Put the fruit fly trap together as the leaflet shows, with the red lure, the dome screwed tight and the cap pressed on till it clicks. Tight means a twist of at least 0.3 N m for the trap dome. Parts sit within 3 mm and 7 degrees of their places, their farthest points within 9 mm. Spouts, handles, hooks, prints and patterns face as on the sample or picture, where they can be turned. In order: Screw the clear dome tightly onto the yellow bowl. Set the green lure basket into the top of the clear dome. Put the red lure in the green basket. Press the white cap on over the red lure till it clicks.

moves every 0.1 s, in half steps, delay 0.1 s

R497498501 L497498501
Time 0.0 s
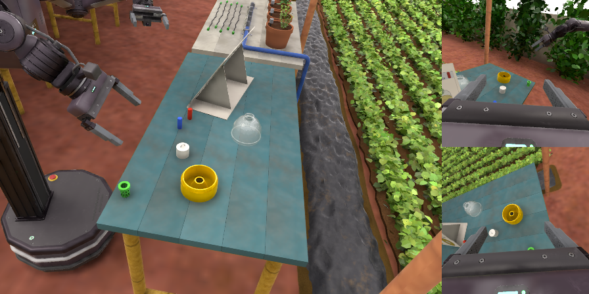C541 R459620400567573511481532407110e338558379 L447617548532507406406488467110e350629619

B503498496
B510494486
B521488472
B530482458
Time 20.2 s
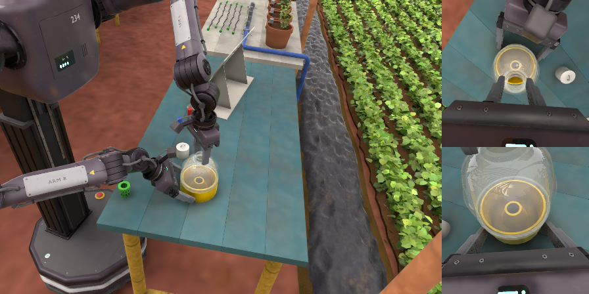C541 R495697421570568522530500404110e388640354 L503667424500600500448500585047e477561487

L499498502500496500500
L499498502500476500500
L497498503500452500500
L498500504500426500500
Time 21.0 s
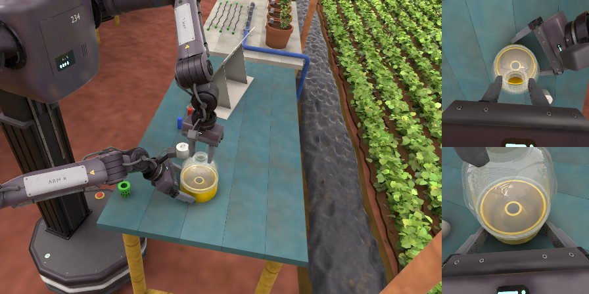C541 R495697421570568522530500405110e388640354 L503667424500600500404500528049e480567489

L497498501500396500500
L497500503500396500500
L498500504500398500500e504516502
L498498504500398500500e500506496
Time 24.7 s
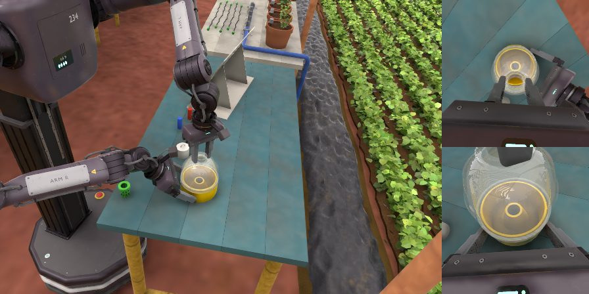C541 R496697421570568521529499404110e389640355 L503667423500600500412500452036e478564487

L498524506502596501500e501510494
L498524506502596501500e502512494
L498524506500586500500e504514495
L498522506501572498500e503514497
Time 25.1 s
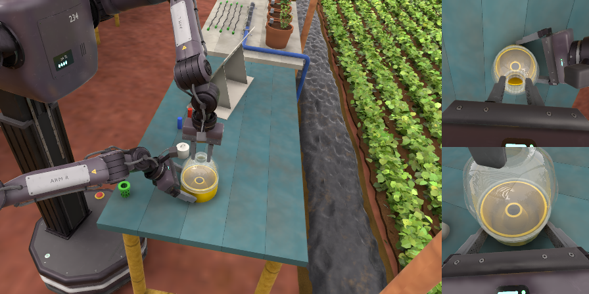C541 R496697421570568521529499404110e389640355 L503667423500600499402500521036e478564487

L498522506501558498500
L498522506502548501500
L498522506502530501500e502512494
hold
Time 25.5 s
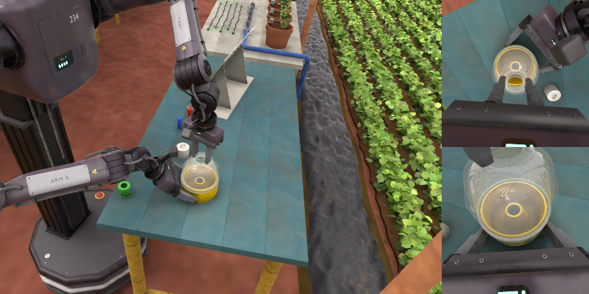C541 R496697421571568521529500404110e389641355 L503667423500600500417500556037e477563487

hold
hold
R496500500 L498510504500502500500
R487500499 L499502502500502500513
R486500498 L499500502
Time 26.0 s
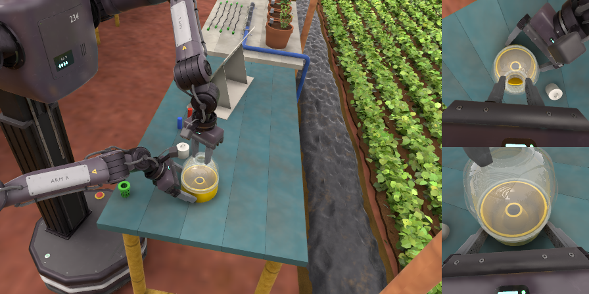C541 R496697421571567521529500404110e389640355 L503667423500600500418500557036e478564487

L499500502500500500500
hold
hold
hold
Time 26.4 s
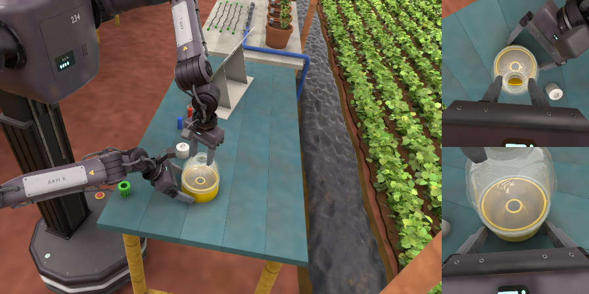C541 R495697421571567522530500404110e387640354 L504667423500600500418500557049e478563487

hold
L498498504
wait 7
R489494500 L498490504
R477488497 L498480506500498500493
R456480490500498500500 L498472510499492497500
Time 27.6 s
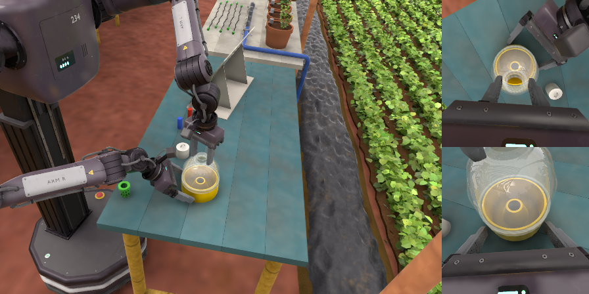C541 R494696421570568522530500405110e387639353 L504666423500600500418500557049e478563487

R438472487499494502460 L497472516495486496500
R420468483498490504460 L498478525494478493500
R411466484498486506460 L497488533492472492500
R404472485496482509500 L497496538491468492500
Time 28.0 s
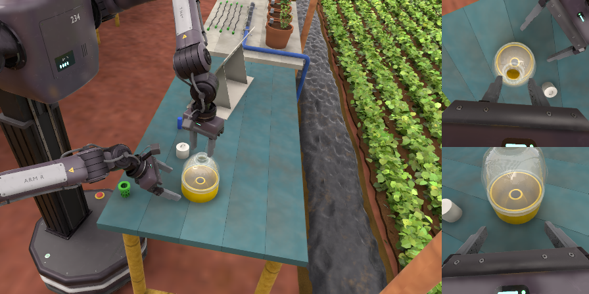C541 R481691417569569524534500406110e378632346 L503661426503600498412504548043e478559494

R401476488494480513460 L497500538491466492500
R401482488494480513464 L499500539491466492500
R403486489494482513500 L499500539491466492500
R414490492494486513500 L497500538491468492500
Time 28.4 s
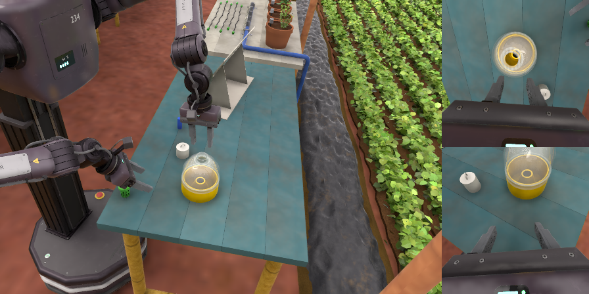C541 R460685414559575531547500412066e366617338 L503661434511599492404513524042e481559506

R431494494494490508500 L496502540491468492500
R461498499496494505500 L499502539491466492500
L499502539491466492500
R499500502 L499502539491466492500
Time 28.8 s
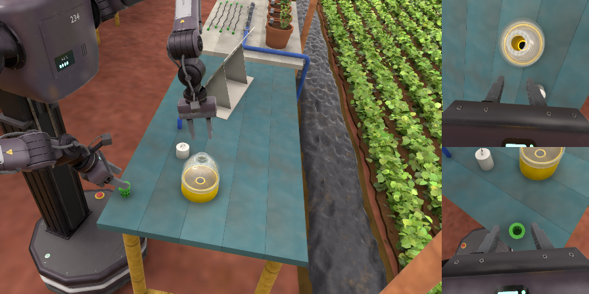C541 R445684412551579532554500416058e359606336 L503661442520597489402520497042e482560516

L498502540491466492500
L495502541491468492500
L495504543491468492500
L495508548491466492500e497506533
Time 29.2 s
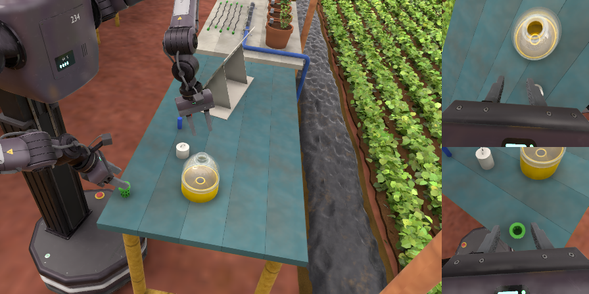C541 R445684412551580533554500416058e359606336 L503662451529595488408525471042e481562525

L494512550490466493500e495506533
L494512550490466493500
L493512551490466493500
L491512551490466493500
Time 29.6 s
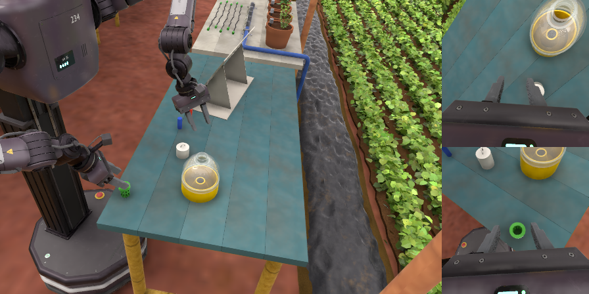C541 R445684413551580533554500416058e359606336 L502664461538592490420526446042e480563533

L493514551491468492500e497524532
L493514551491468492500e498536536
L493512551490466493500
L493512551490466493500
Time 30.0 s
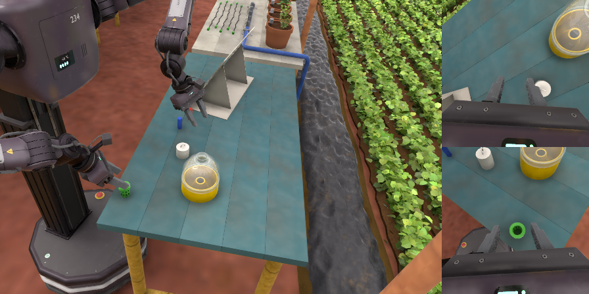C541 R445684412551580533554500416058e359606336 L500667472545589493438525425042e479569541

L491514553491468492500
L488516554491468492500
L488516558489466491500
L485518561488466493500
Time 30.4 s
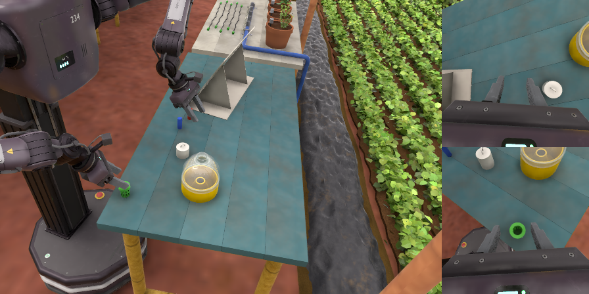C541 R445684413551580533554500416058e359606336 L499670484551586498461521410042e477573548

L480520563489466495500e478538547
L479520565489466495500e478540547
L479520565490466493500e469538548
L479520565490466493500e460542553
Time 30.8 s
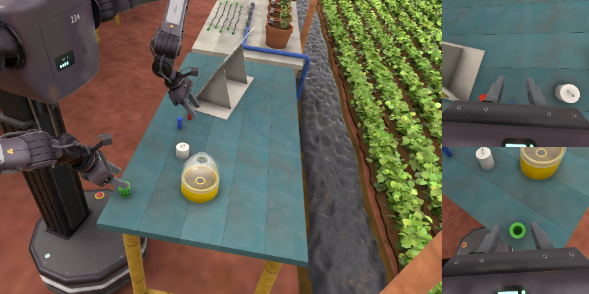C541 R445684413551580533554500416058e359606336 L495675497555584505487514402042e472580558

L479522565490468493500e449540559
L480520563490468493500e438538558
L479518560490468493500e431534560
L481518555492472494500e429522554
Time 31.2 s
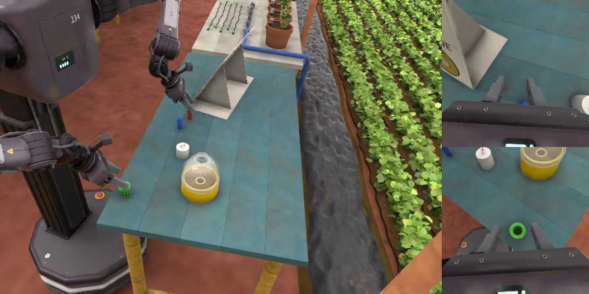C541 R445684413551580532554500416058e359606336 L491680511557582512513506401042e461589571

L486514544493478495500e434512543
L492506525495488496500e457500523
Le486498507
hold
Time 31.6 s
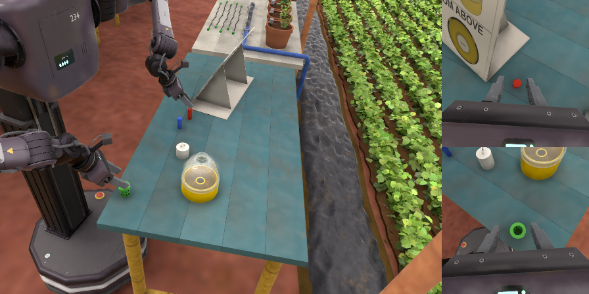C541 R445684413551580532554500416058e359606336 L487683521557580517529500404042e447592580

hold
hold
hold
hold
R496500498 L496500498
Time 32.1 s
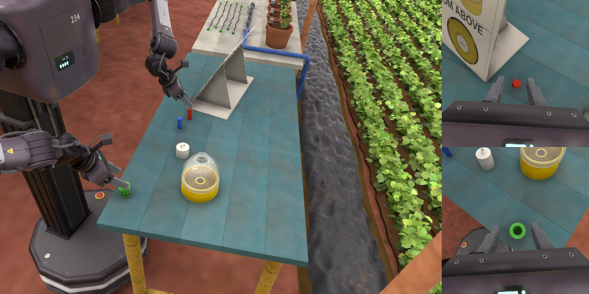C541 R445684413551580532554500416058e359606336 L488683521557580517529500404042e447592580

hold
hold
hold
R500504500
